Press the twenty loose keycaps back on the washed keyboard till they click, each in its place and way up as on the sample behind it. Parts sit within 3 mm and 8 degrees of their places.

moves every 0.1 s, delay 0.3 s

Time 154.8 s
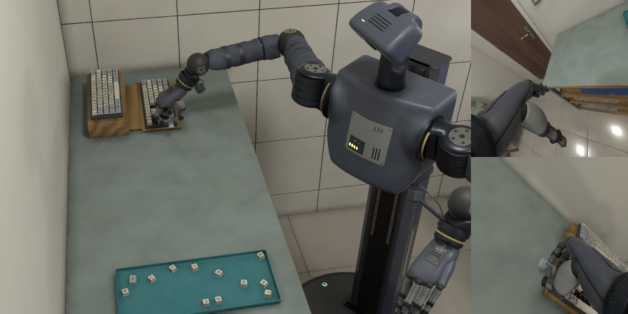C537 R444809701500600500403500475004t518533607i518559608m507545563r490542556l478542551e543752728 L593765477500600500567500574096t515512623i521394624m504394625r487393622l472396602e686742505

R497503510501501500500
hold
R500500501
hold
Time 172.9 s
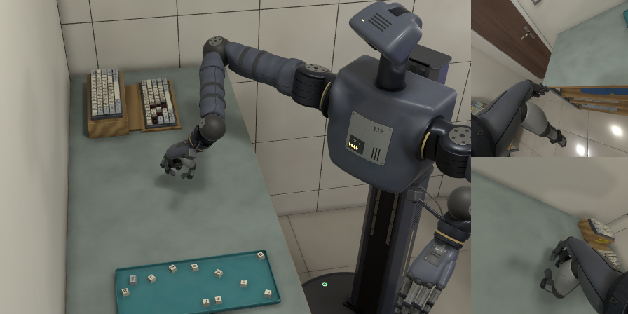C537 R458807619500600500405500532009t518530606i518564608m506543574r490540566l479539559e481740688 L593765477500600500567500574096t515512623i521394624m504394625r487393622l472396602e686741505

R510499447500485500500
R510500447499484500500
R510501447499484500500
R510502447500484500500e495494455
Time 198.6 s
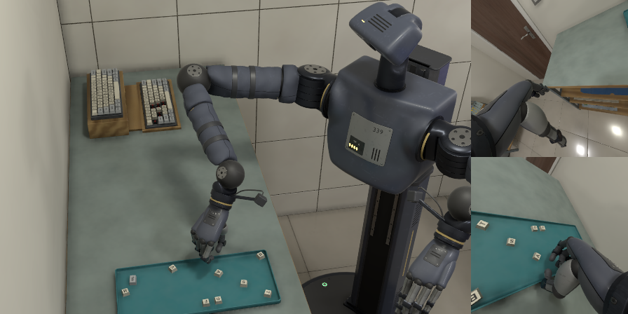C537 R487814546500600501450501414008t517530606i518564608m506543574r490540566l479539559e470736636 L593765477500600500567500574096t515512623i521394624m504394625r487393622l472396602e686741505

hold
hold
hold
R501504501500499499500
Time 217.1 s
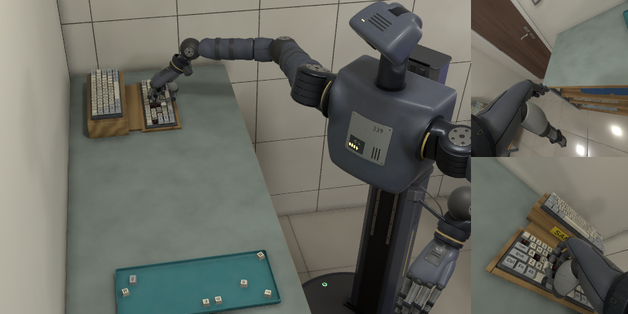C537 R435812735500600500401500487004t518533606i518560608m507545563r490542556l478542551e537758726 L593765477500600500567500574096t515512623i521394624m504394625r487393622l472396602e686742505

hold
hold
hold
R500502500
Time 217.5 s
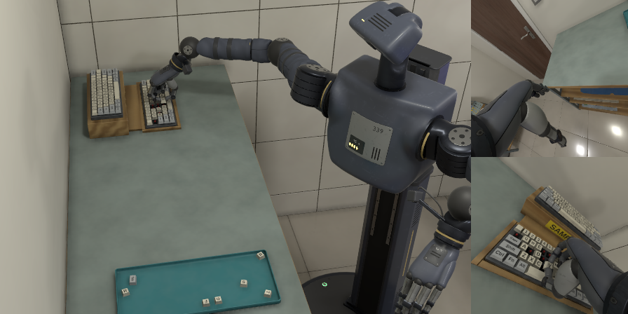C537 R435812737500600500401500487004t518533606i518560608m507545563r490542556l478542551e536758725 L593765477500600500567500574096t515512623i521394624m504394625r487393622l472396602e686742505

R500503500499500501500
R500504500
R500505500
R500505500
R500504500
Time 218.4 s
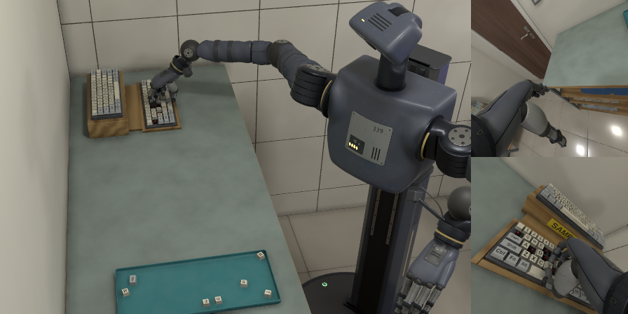C537 R435815737499600500401499487004t518533606i518560608m507545563r490542556l478542551e536760725 L593765477500600500567500574096t515512623i521394624m504394625r487393622l472396602e686742505

Rt500497501i500502500
Rt500498500
hold
hold
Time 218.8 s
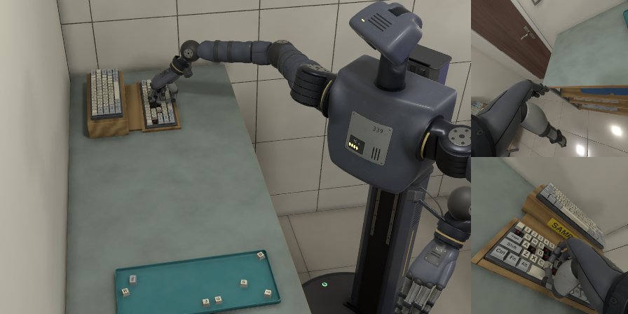C537 R435815737499600500401499487005t518532606i518560608m507545563r490542556l478542551e536760725 L593765477500600500567500574096t515512623i521394624m504394625r487393622l472396602e686742505

Ri500501500m500499502r500499502l500499501
Rt500501500m500499504l500499502
hold
Rr500500502
R500499500l501500501
R500492498r500500501
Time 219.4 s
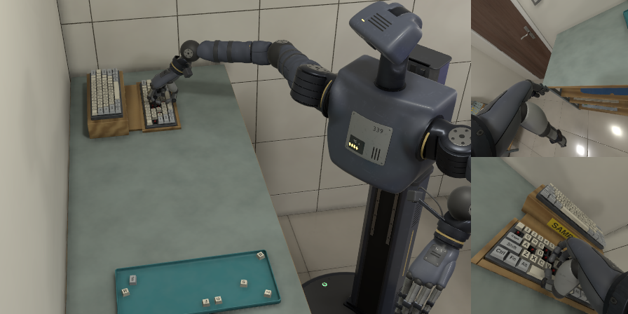C537 R435815737499600500401499487007t518531606i518562609m507544566r490541558l478541552e536760725 L593765477500600500567500574096t515512623i521394624m504394625r487393622l472396602e686742505

R502484493m500500503r500500502l500500502
R505484478i500500499m500499505r500500503
R508487462t500498500i500502499m500500505r500500503e514493504
R510490453m500500504l500500502e514495503
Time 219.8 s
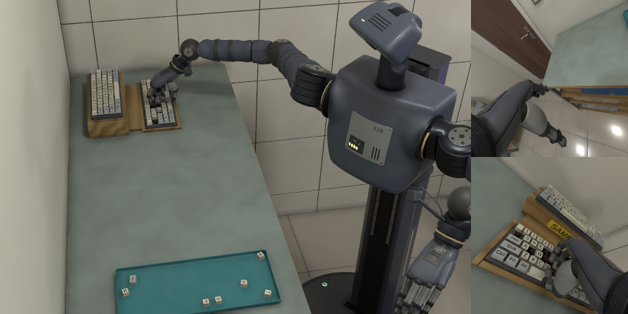C537 R435812735499600500401499487006t518532606i518562609m507544568r490541560l478541554e537758726 L592765477500600500567500574096t515512623i521394624m504394625r487393622l472396602e686742505

R511492449r500500502
R511496448r500500502
R511499448l500500502
R511500448r500500502e498499500
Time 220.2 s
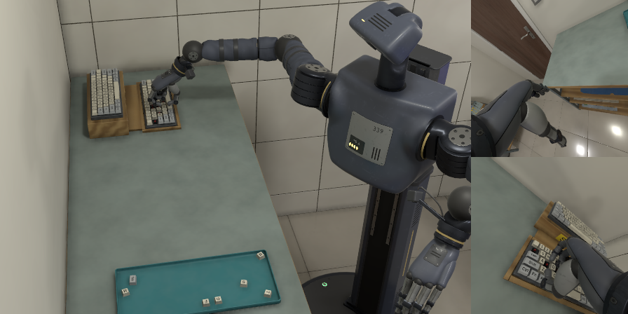C537 R440807713499600500401499487009t518530606i518564608m507544574r490541564l478541557e543755727 L593765477500600500567500574096t515512623i521394624m504394625r487393622l472396602e686741505

R511500448500499499500r500499502l501499502e494503499
R511499448
R510500448499499500500l501499501
R511500449e485504497
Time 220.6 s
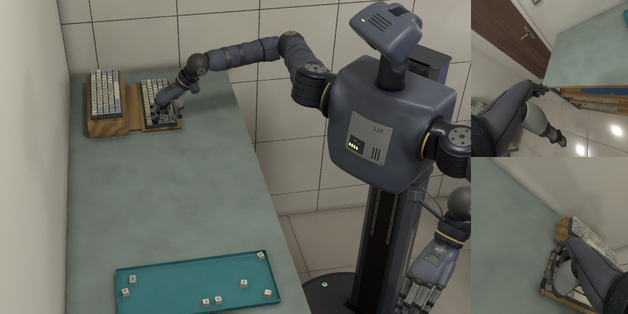C537 R445807690500600500401500486009t518530606i518564608m507544574r490540566l478540559e543754727 L593765477500600500567500574096t515512623i521394624m504394625r487393622l472396602e686742505

R511500449e479505495
R510500448e474504494
R510500448500499500500
R511500448
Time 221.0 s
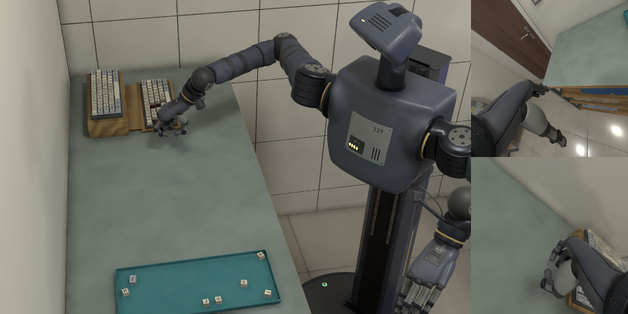C537 R450807667499600500401499486009t518530606i518564608m507544574r490540567l479539559e536755726 L593765477500600500567500574096t515512623i521394624m504394625r487393622l472396602e686742505

R511500448
R511500448e455494481
R511500448e451492474
R510499448
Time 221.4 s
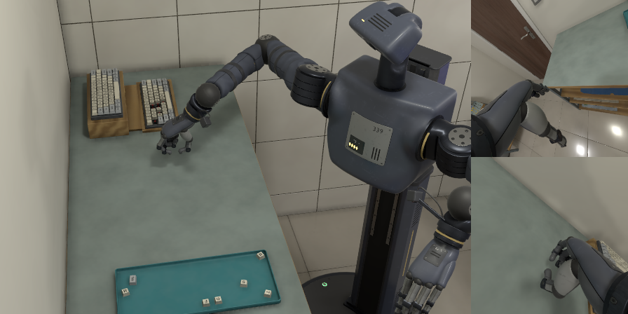C537 R454807647499600500401499485009t518530606i518564608m507544574r490540567l479539559e520753721 L593765477500600500567500574096t515512623i521394624m504394625r487393622l472396602e686742505

R510500448500499499500
R511500449500499500500
R511500449
R511500448
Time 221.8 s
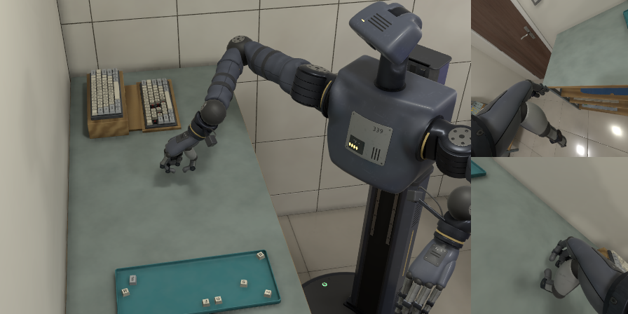C537 R458807624499600500401499484009t518530606i518564608m507544574r490540567l479539559e497747708 L593765477500600500567500574096t515512623i521394624m504394625r487393622l472396602e686742505

R511500447499499499500
R511499447
R511500448500499500500
R511499448
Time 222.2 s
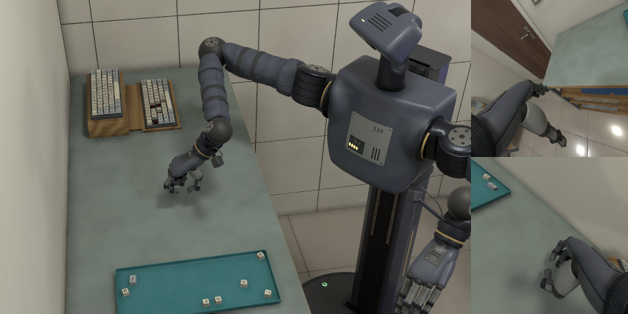C537 R463807601499600500401499484009t518530606i518564608m507544574r490540567l479539559e479738684 L593765477500600500567500574096t515512623i521394624m504394625r487393622l472396602e686742505

R512499448
R511500448
R511500448500499500500
R511500449e502498446
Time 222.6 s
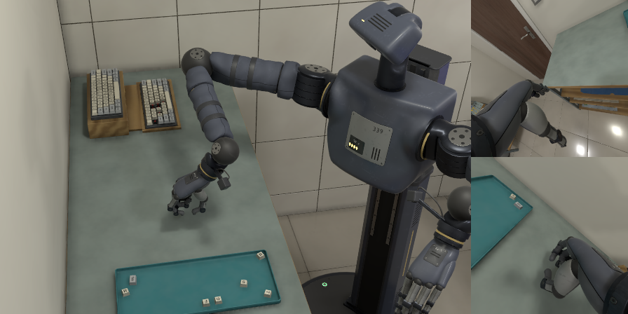C537 R468807578499600500401499483009t518530606i518564608m507544574r490540567l479539559e470734656 L593765477500600500567500574096t515512623i521394624m504394625r487393622l472396602e686742505

R511499449e506496448
R511500449499499500500e509499451
R511502448
R510506449
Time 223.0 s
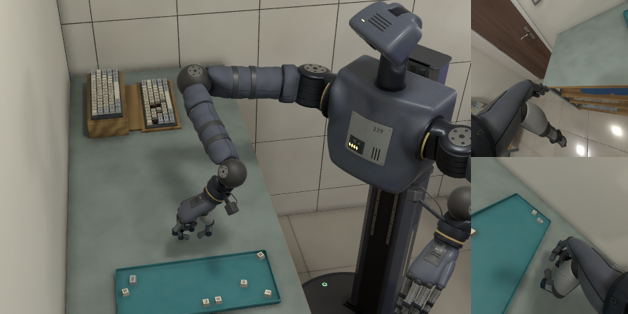C537 R473807555500600500402500482009t518530606i518564608m507544574r490540567l479539559e471733632 L593765477500600500567500574096t515512623i521394624m504394625r487393622l472396602e686742505

R510510451
R510514453e520510458
R509516458
R506512470
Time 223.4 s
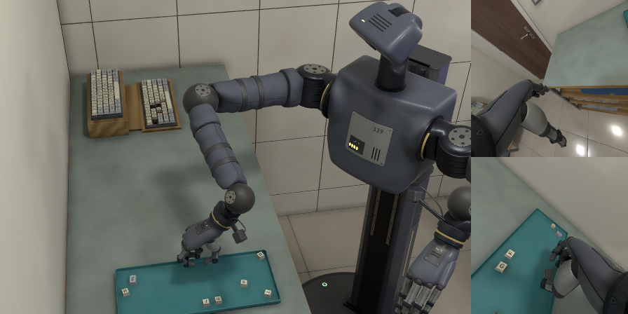C537 R477810533500600500402500481009t518530606i518564608m507544574r490540567l479539559e478737611 L593765477500600500567500574096t515512623i521394624m504394625r487393622l472396602e686742505

R504508481
R501504491499499500500
hold
hold
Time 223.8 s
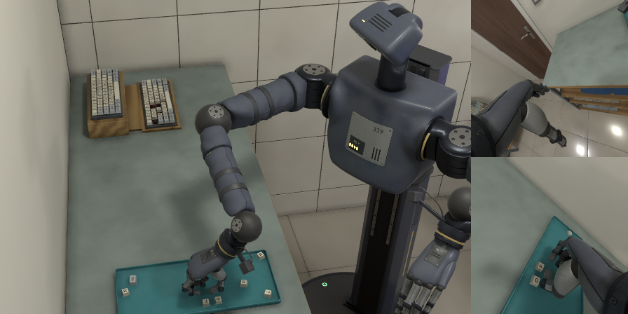C537 R481815518500600500402500481009t518530606i518564608m507544574r490540567l479539559e485741598 L593766477500600500567500574096t515512623i521394624m504394625r487393622l472396602e686742505

hold
R500500500
hold
hold
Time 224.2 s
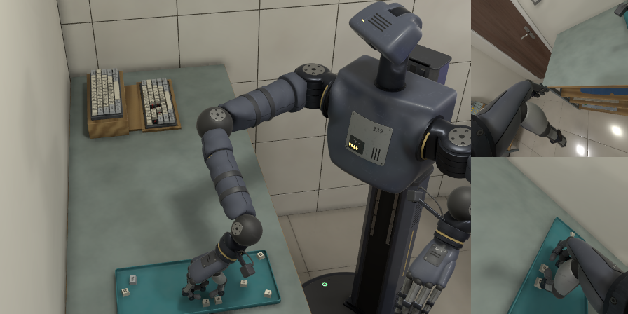C537 R481815517500600499402500481009t518530606i518564608m507544574r490540567l479539559e485742597 L593765477500600500567500574096t515512623i521394624m504394625r487393622l472396602e686742505

R500504501501500500500
R499508501501499500500
R499509500
R500508500
R500506500
R499503500
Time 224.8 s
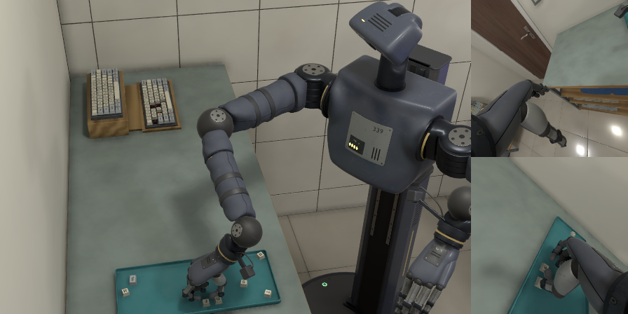C537 R480817518500600500402500480009t518530606i518564608m507544574r490540567l479539559e486743597 L593765477500600500567500574096t515512623i521394624m504394625r487393622l472396602e686742505

R497501500
R495501500
R493501499t499500500
R494501498
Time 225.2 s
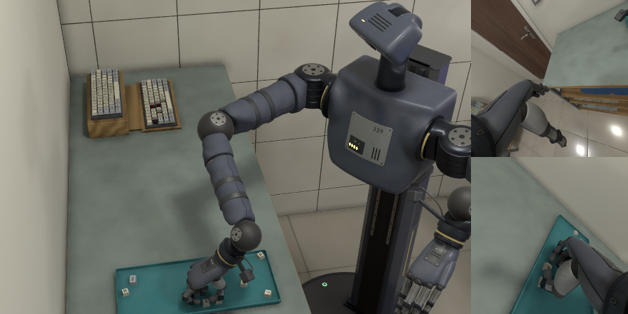C537 R480820518500600500402500480009t518530606i518564608m507544574r490540567l479539559e486744597 L593765477500600500567500574096t515512623i521394624m504394625r487393622l472396602e686742505

R496501499
hold
hold
Rt500504500i500496500
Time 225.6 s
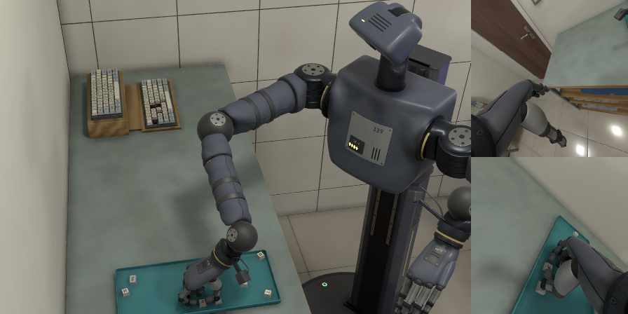C537 R477820517500600500402500480009t517530606i518564608m507544574r490540567l479539559e486745597 L593765477500600500567500574096t515512623i521394624m504394625r487393622l472396602e686742505

Rt500505500i500495500
Ri500495500
Ri500495500
Rt501500500i500499500
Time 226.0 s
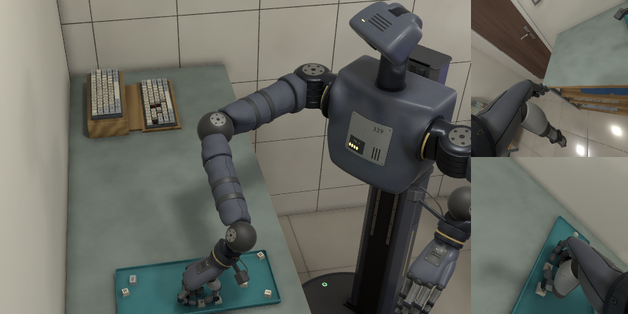C537 R477820517500600500402500480007t517531606i518562608m507544574r490540567l479539559e486745597 L593765477500600500567500574096t515512623i521394624m504394625r487393622l472396602e686742505

Rt501500498i501498498r500500499
Rt501503497i501496497m500500497r500500497l500500498
Rt500505497i501495497
Rm500500497r500500497l501500497
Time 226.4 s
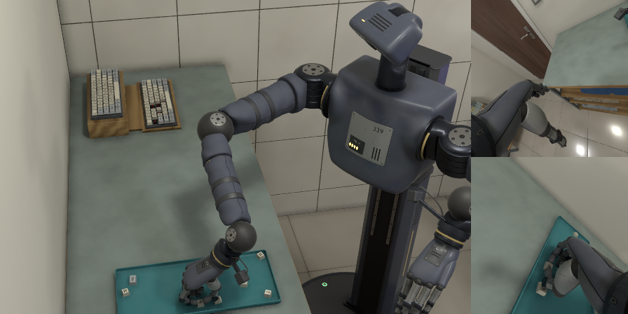C537 R477820517500600500402500480004t517533607i518559608m507544574r490540567l479539559e486745597 L593765477500600500567500574096t515512623i521394624m504394625r487393622l472396602e686742505

R500500500t500505498i501493498m500500497r500500497
Rm500500497r500500497l501501498
Rm500500497r500500497l500500498
hold
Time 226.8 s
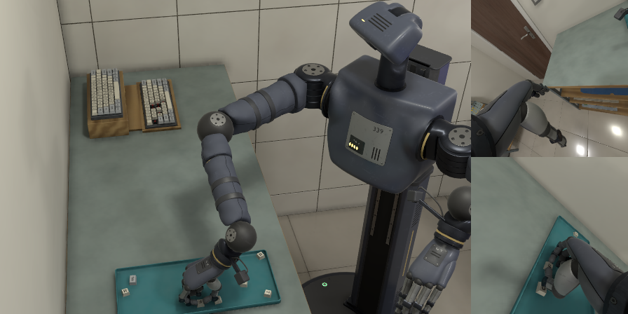C537 R477820517500600500402500480003t518533606i518559607m507544570r490540563l479539557e486745597 L593765477500600500567500574096t515512623i521394624m504394625r487393622l472396602e686742505

R500499500t500506497i501494497m500500497r500500497l500500498
R500492502
R498482507500502500500m500500497r499501498l500501498
R493477522500505500500e488482517 Le500500499
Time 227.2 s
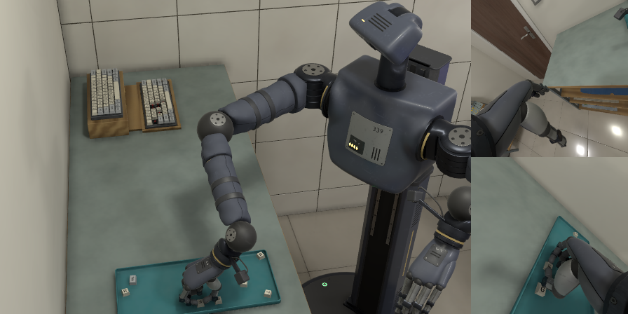C537 R477820517500600500402500480003t518533607i518559608m507544567r491540560l479539554e486745597 L593765477500600500567500574096t515512623i521394624m504394625r487393622l472396602e686742505

R488478538500508500500e482481529
R485481548500510500500m500501499r500501499l500501499e480485536
R484485551500511500500e481488540
R484491552500511500500e484491539
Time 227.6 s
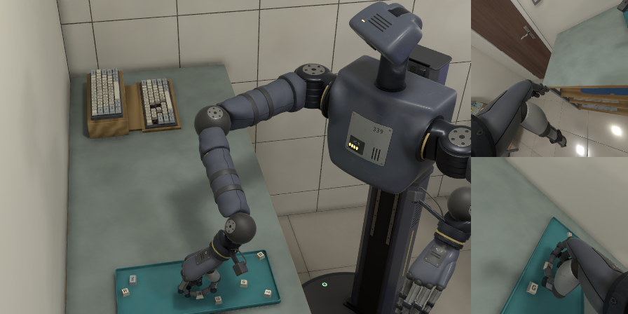C537 R476812524500600500401500485003t518533607i518559608m507544564r490541558l479541552e481738605 L593766477500600500567500574096t515512623i521394624m504394625r487393622l472396602e686742505

R484496552501511500500r500501499e486493541
R484499553501512500500
R483500554501512500500
R483500554500512499500
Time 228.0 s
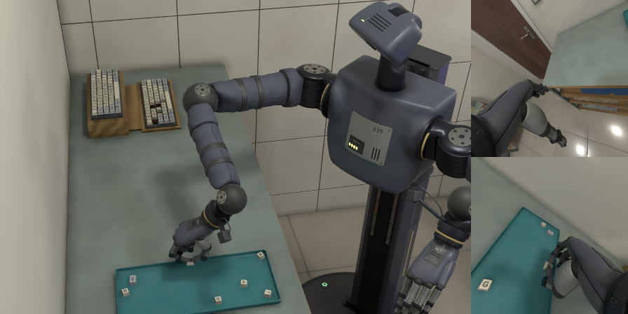C537 R469807546499600500400499501004t518533607i518559608m507545563r490541557l478541551e473734623 L593765477500600500567500574096t515512623i521394624m504394625r487393622l472396602e686742505

R484500553500512499500e496498544
R484500552501511500500 Le501499499
R484499552501511500500
R485499553500512500500
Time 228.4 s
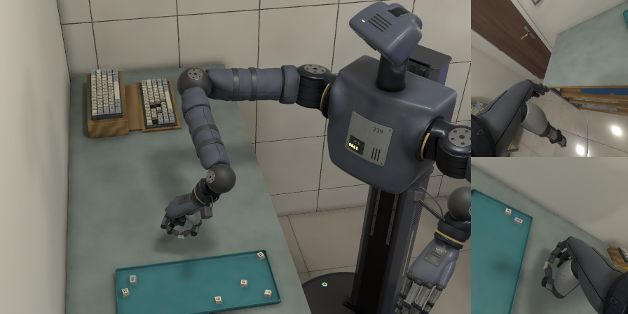C537 R461807570500600500402500519004t518533607i518559608m507545563r490542556l478541551e470734643 L593765477500600500567500574096t515512623i521394624m504394625r487393622l472396602e686742505

R485501554500512500500
R486501553501511500500
R486500553501511500500
R487500553501512500500
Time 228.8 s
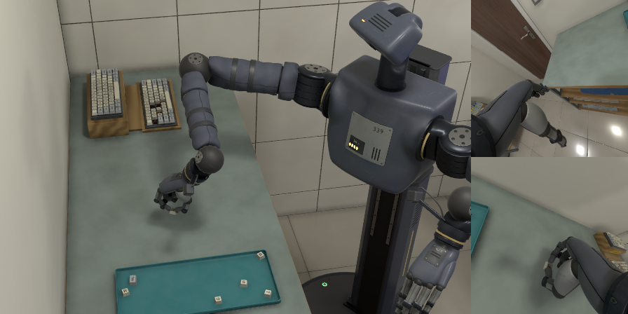C537 R455807593500600500407500536004t518533607i518559608m507545563r490542556l478541551e472735664 L593765477500600500567500574096t515512623i521394624m504394625r487393622l472396602e686742505

R488500553500512500500
R488500554500511500500
R489500554500511500500
R490500554501511500500
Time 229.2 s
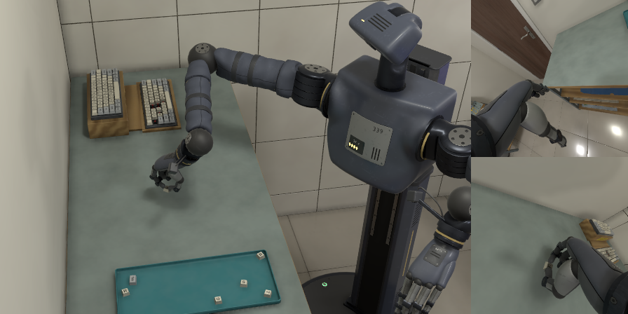C537 R448807620500600500416500554004t518533607i518559608m507545563r490542556l478541551e479739684 L593765477500600500567500574096t515512623i521394624m504394625r487393622l472396602e686742505

R490500554501512500500
R490499554500512501500
R491500554500511501500e530511529
R492500555501511500500e529514525
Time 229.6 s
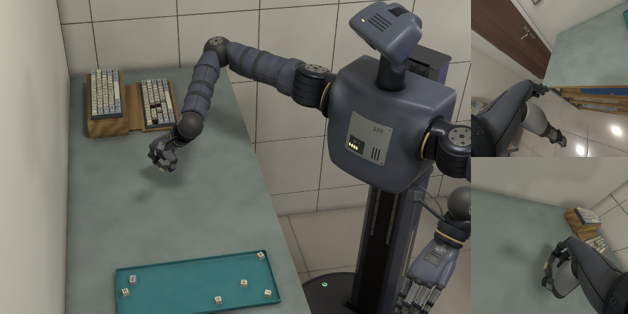C537 R443807644500600500426500567004t518533607i518559608m507545563r490542556l478541551e490743701 L593765477500600500567500574096t515512623i521394624m504394625r487393622l472396602e686742505

R493500555501512500500
R493501554500512500500
R493500554500511500500
R493499555501511500500
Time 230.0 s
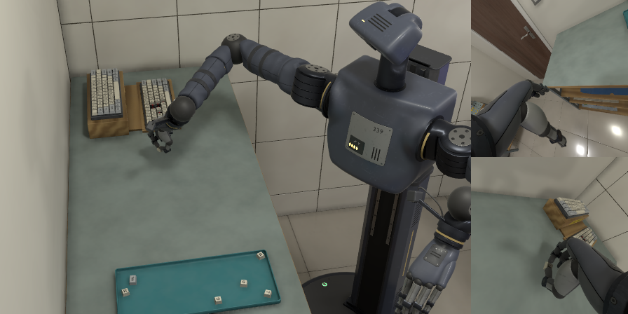C537 R440807665500600500437500578004t518533607i518559608m507545563r490542556l478541551e503748712 L593765477500600500567500574096t515512623i521394624m504394625r487393622l472396602e686742505

R493500555501512500500e518505510
R493501554500512500500e516507508
R493501554500511501500
R493503554501511501500
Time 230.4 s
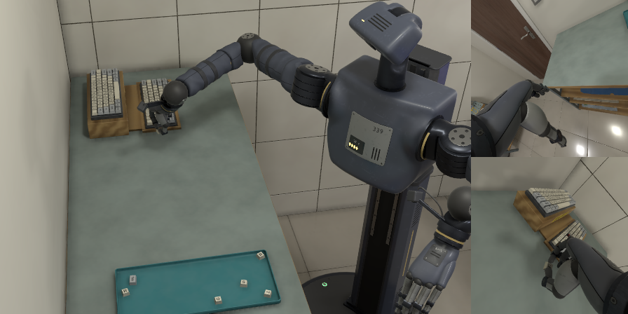C537 R437807692501600500454500589004t518533607i518559608m507545563r490542556l478541551e513750718 L593765477500600500567500574096t515512623i521394624m504394625r487393622l472396602e686742505

R493505554501511500500
R493508551500511500500
R494510546500510500500e499503499
R496509535501507501500e499504499
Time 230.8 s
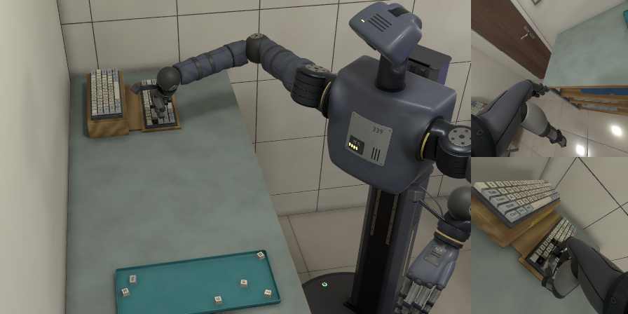C537 R434808713500600500468500595004t518533607i518559608m507545563r490542556l478541551e517751720 L593765477500600500567500574096t515512623i521394624m504394625r487393622l472396602e686742505

R497506522501505501500
R499502511
hold
R500500500
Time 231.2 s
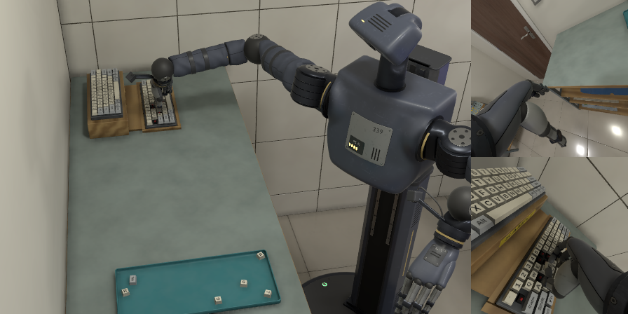C537 R432812731500600500480500598004t518533607i518559608m507545563r490542556l478541551e516752720 L593765477500600500567500574096t515512623i521394624m504394625r487393622l472396602e686742505

hold
hold
R500502500500502500500
R500504499500503500500
R500505499
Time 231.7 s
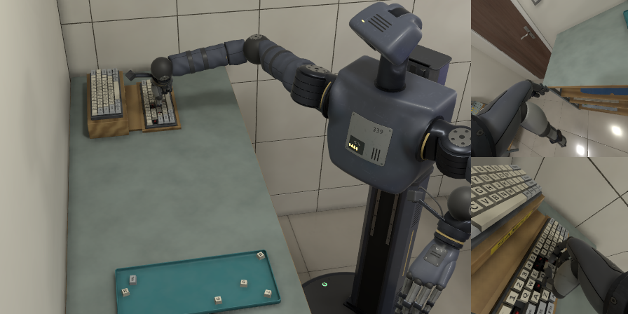C537 R432812733500600500482500598004t518533607i518559608m507545563r490542556l478541551e516752720 L593765477500600500567500574096t515512623i521394624m504394625r487393622l472396602e686742505

R500505500
R499505500
R500504500
R500502500
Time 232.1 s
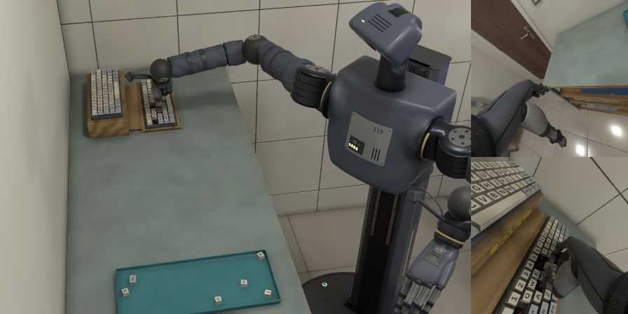C537 R432814733500600500484500599004t518533607i518559608m507545563r490542556l478541551e515752719 L593765477500600500567500574096t515512623i521394624m504394625r487393622l472396602e686742505

R500501500t501504498i501495497r500501500
Rt500501499i500498499
Rt500499500i500501500r500499500
Rt500497501i500502500r500499500
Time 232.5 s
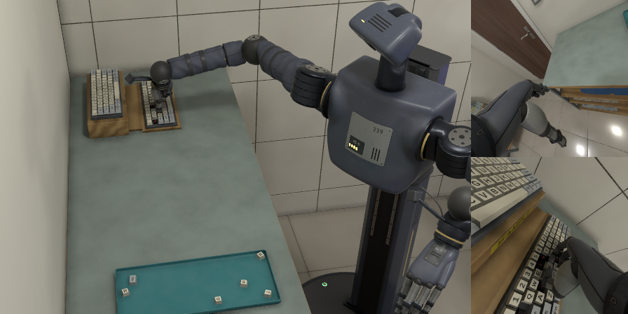C537 R431815733500600500484500599004t518533607i518559608m507545563r490542556l478541551e515752719 L593765477500600500567500574096t515512623i521394624m504394625r487393622l472396602e686742505

Ri500502500
Rt500498500
hold
hold
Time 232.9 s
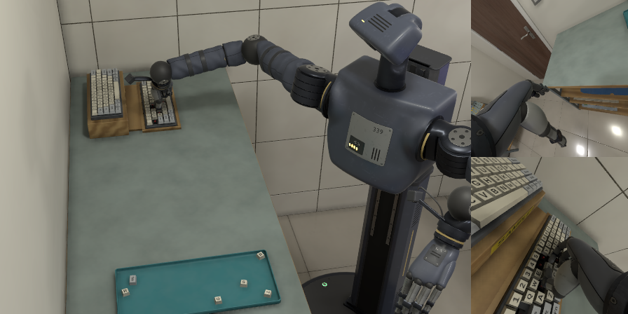C537 R431815733500600500484500599006t518532607i518560608m507545563r490542556l478541551e515752719 L593765477500600500567500574096t515512623i521394624m504394625r487393622l472396602e686742505

hold
R501491498
R502483492500498500500
R506483476500495500500t500501500i500501500m500499505r500499502l500499503
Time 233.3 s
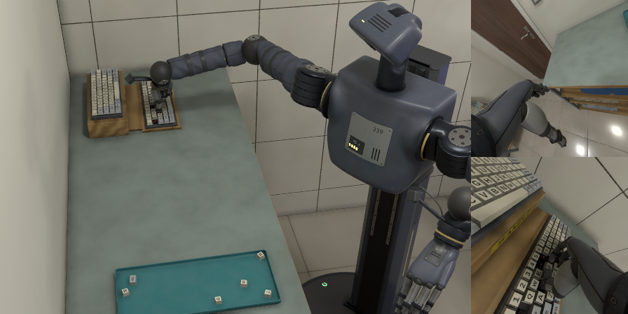C537 R431815733500600500484500599007t518530606i518561608m507545563r490542556l478541551e515752719 L593765477500600500567500574096t515512623i521394624m504394625r487393622l472396602e686742505

R511487460500491500500t500499500i500503500m500499506r500499506
R513491451500489500500t500499500m500500506l501497504e507501503
R514493448500489499500m499500506l501499505e503502501
R514496447499488499500m499500505r500500502e501503500
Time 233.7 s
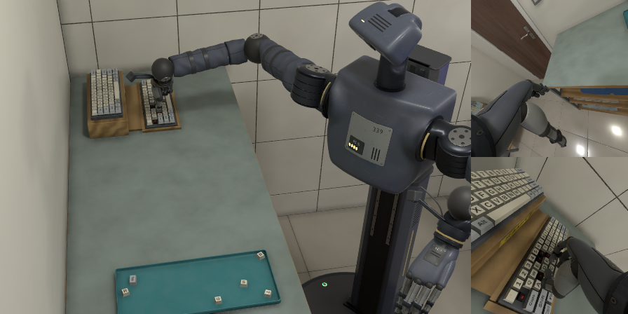C537 R434809723500600501477499597007t518531606i518562608m507544567r490541559l478541554e518751721 L593765477500600500567500574096t515512623i521394624m504394625r487393622l472396602e686742505

R514499447499488500500r500500502
R514500447499488500500r500500502l500500502
R515500446500488499500r500500502
R514500446500488499500m500500501r500500502
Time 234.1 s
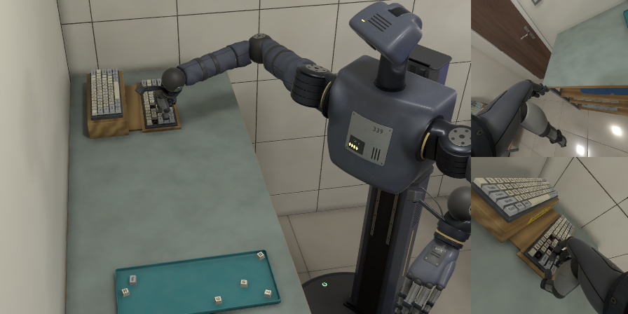C537 R440807700499600500460499592009t518530606i518564608m506544573r490540563l479539558e518752721 L593765477500600500567500574096t515512623i521394624m504394625r487393622l472396602e686742505

R514500447499488500500e481498489
R514500447499488500500e479497488
R514500448500489500500e474495484
R514500447500489499500
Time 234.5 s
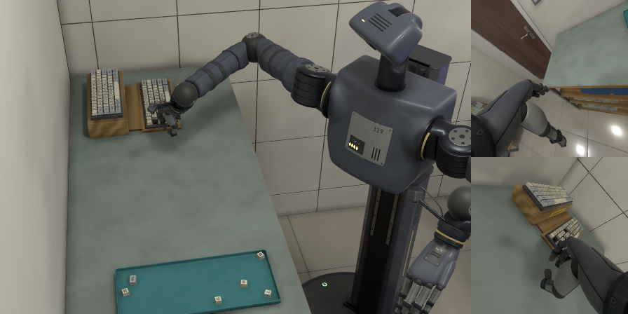C537 R447807673499600500442499581009t518530606i518564608m506544574r490540566l479539560e512750718 L593765477500600500567500574096t515512623i521394624m504394625r487393622l472396602e686742505

R514500447499488499500
R514500447499488499500
R514500447500488500500
R514500447500488500500
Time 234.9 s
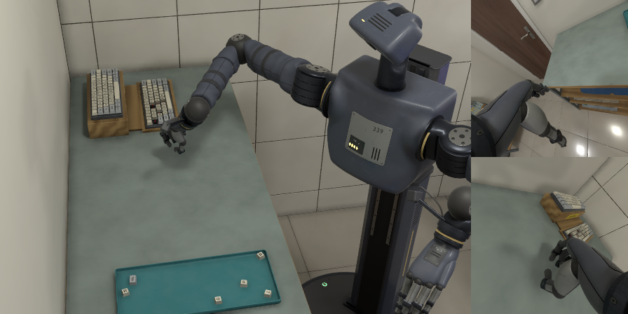C537 R453807653500600500430499571009t518530606i518564608m506544574r490540566l479539560e499747709 L593765477500600500567500574096t515512623i521394624m504394625r487393622l472396602e686742505

R514500447499488500500
R514500447499488499500
R514500447500488499500e473486452
R514499447500488500500e476485450
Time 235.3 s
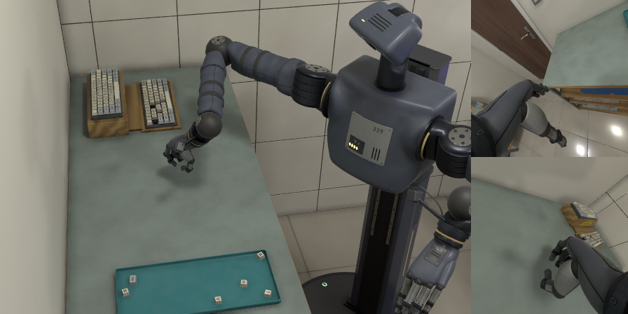C537 R459807629499600500418499558009t518530606i518564608m506544574r490540566l479539560e484741693 L593765477500600500567500574096t515512623i521394624m504394625r487393622l472396602e686742505

R514499447500488500500
R515500447500488500500
R514500447499488500500e490494448
R514500447499488500500e493494451
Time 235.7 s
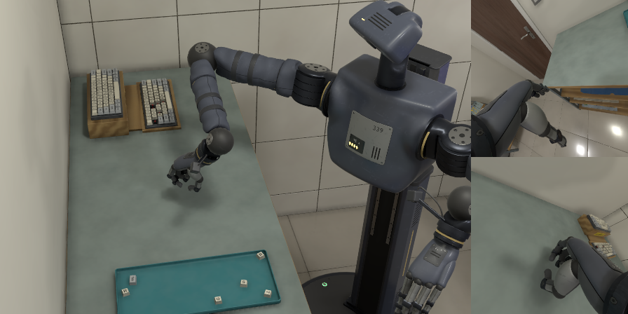C537 R465807606500600501409499542009t518530606i518564608m506544574r490540566l479539560e473736670 L593765477500600500567500574096t515512623i521394624m504394625r487393622l472396602e686741505

R514499448499489500500e497496451
R514500448500489499500e500497452
R514500447500488500500e503498453
R514499447499488500500e506498455
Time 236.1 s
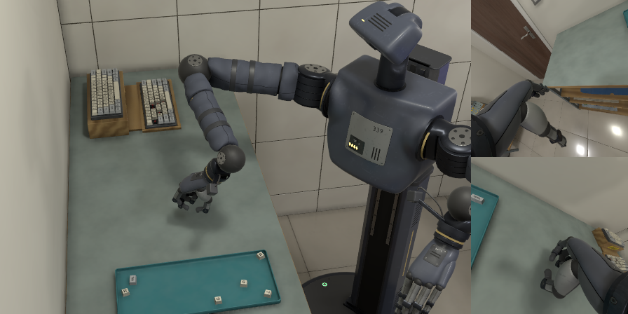C537 R471807582500600500403500525009t518530606i518564608m506544574r490540566l479539560e470734647 L593765477500600500567500574096t515512623i521394624m504394625r487393622l472396602e686741505

R514499447499488500500
R514500448500488500500
R514502448500488500500
R514506448499488500500e515503460
